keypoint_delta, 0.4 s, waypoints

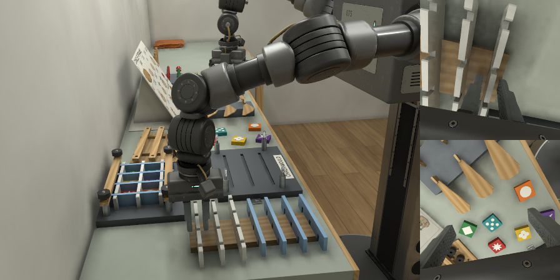R 54 380 1416, 0 100 0, 94 0 -35, 110. L -46 504 734, 0 100 1, -100 0 -10, 24. Base. Camera 1304, -1 39 92, 100 4 0

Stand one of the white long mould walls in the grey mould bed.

R500500500 L500494500523500503476500498 B500500500
